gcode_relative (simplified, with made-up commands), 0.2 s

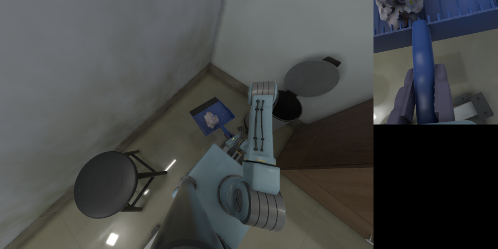R 352 179 298, 22 81 -54, 97 -26 0, 21. Camera -18 222 1094, 27 24 -93, 67 -74 0

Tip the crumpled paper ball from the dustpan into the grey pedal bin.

G91 G1 X16.6 Y-37.5 Z26.2 A0.2 B0.0 C-3.8 S0.0
